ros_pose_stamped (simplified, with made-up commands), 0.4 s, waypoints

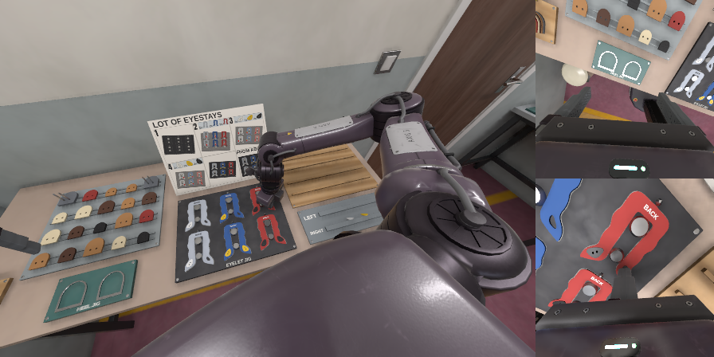R 400 -223 20, 0 0 -100, 46 -89 0, 0. L 444 362 274, 0 0 -100, 0 -100 0, 110. Base. Head -31 53. Camera 115 -37 634, 52 -32 -80, -52 -85 0
right_pose: {position: {x: 0.3997, y: -0.2227, z: 0.0199}, orientation: {x: 0.972, y: 0.236, z: 0.001, w: 0.002}}
right_gripper: {position: 0.0000}
left_pose: {position: {x: 0.4440, y: 0.3621, z: 0.2736}, orientation: {x: 1.000, y: 0.000, z: 0.000, w: 0.001}}
left_gripper: {position: 0.1100}
base: {forward: 0.0000, left: 0.0000, turn_left: 0.000}
head: {pan: -0.548, tilt: 0.920}

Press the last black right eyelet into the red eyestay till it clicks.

right_pose: {position: {x: 0.3910, y: -0.2359, z: 0.0437}, orientation: {x: 0.972, y: 0.236, z: 0.000, w: 0.001}}
right_gripper: {position: 0.0240}
left_pose: {position: {x: 0.4468, y: 0.3614, z: 0.2730}, orientation: {x: 1.000, y: 0.000, z: -0.002, w: 0.001}}
base: {forward: 0.0002, left: 0.0002, turn_left: 0.001}
